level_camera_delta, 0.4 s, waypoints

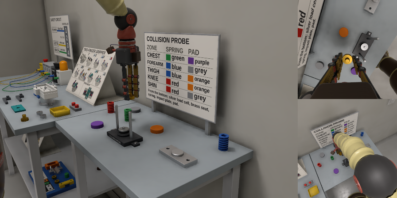R -80 274 1008, 1 100 1, -46 2 -89, 34. Camera 422, -1 28 96, 100 3 0

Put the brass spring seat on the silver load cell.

R479518416499509500466
